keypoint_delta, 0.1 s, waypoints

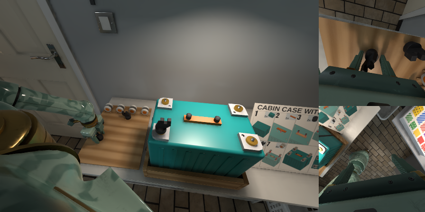R 515 124 -56, 0 100 0, 79 0 -61, 110. L -319 600 367, 0 100 0, 16 0 99, 48. Base. Head 38 45. Camera 624, 0 71 71, 100 0 0

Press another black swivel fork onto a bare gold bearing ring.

R500500500 L500500500492500453508499547 B500500500 E498500
